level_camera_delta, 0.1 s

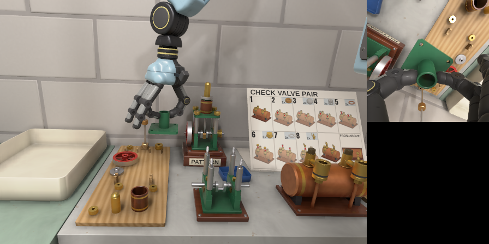R -54 190 660, -5 100 -1, -85 -5 -53, 27, tips 0 -28 157, 30 98 175, 0 22 160, -30 99 175. Base. Camera 376, 1 29 96, 100 -4 0

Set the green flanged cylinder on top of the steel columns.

R539486458499500500485t500517492i500500500m500473484r500500500 B500500500
